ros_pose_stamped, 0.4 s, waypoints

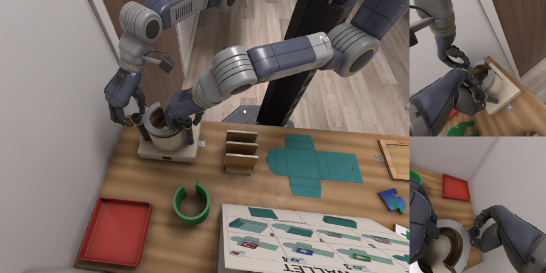R 616 -124 174, -1 1 -100, 100 8 -1, 31, tips 15 24 124, 23 70 126, 7 70 125, -10 43 57, -22 42 52. L 520 -12 170, 0 1 -100, -53 85 1, 29, tips 15 -24 124, 21 -68 125, 4 -68 125, -13 -64 121, -28 -66 109. Base. Camera 704 263 640, -33 -37 -86, -72 69 -2
right_pose: {position: {x: 0.6161, y: -0.1236, z: 0.1736}, orientation: {x: -0.677, y: -0.736, z: 0.000, w: 0.004}}
right_gripper: {position: 0.0308}
right_thumb: {thumb_x: 0.0146, thumb_y: 0.0243, thumb_z: 0.1245}
right_index: {index_x: 0.0233, index_y: 0.0702, index_z: 0.1259}
right_middle: {middle_x: 0.0066, middle_y: 0.0701, middle_z: 0.1253}
right_ring: {ring_x: -0.0102, ring_y: 0.0427, ring_z: 0.0566}
right_little: {little_x: -0.0220, little_y: 0.0418, little_z: 0.0518}
left_pose: {position: {x: 0.5203, y: -0.0119, z: 0.1704}, orientation: {x: -0.277, y: 0.961, z: 0.004, w: 0.001}}
left_gripper: {position: 0.0292}
left_thumb: {thumb_x: 0.0151, thumb_y: -0.0241, thumb_z: 0.1243}
left_index: {index_x: 0.0209, index_y: -0.0682, index_z: 0.1254}
left_middle: {middle_x: 0.0039, middle_y: -0.0683, middle_z: 0.1254}
left_ring: {ring_x: -0.0126, ring_y: -0.0637, ring_z: 0.1213}
left_little: {little_x: -0.0278, little_y: -0.0659, little_z: 0.1092}
base: {forward: 0.0000, left: 0.0000, turn_left: 0.000}

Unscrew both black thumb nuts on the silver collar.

right_pose: {position: {x: 0.6162, y: -0.1228, z: 0.1721}, orientation: {x: -0.897, y: -0.441, z: 0.003, w: 0.002}}
right_thumb: {thumb_x: 0.0148, thumb_y: 0.0245, thumb_z: 0.1245}
right_index: {index_x: 0.0236, index_y: 0.0699, index_z: 0.1259}
right_middle: {middle_x: 0.0066, middle_y: 0.0698, middle_z: 0.1252}
right_ring: {ring_x: -0.0101, ring_y: 0.0399, ring_z: 0.0638}
right_little: {little_x: -0.0208, little_y: 0.0394, little_z: 0.0571}
left_pose: {position: {x: 0.5205, y: -0.0094, z: 0.1703}, orientation: {x: 0.066, y: 0.998, z: 0.001, w: -0.003}}
left_gripper: {position: 0.0303}
left_thumb: {thumb_x: 0.0152, thumb_y: -0.0240, thumb_z: 0.1243}
left_index: {index_x: 0.0209, index_y: -0.0693, index_z: 0.1253}
left_middle: {middle_x: 0.0039, middle_y: -0.0691, middle_z: 0.1254}
left_ring: {ring_x: -0.0126, ring_y: -0.0698, ring_z: 0.1213}
left_little: {little_x: -0.0278, little_y: -0.0721, little_z: 0.1092}
base: {forward: 0.0001, left: -0.0002, turn_left: 0.000}
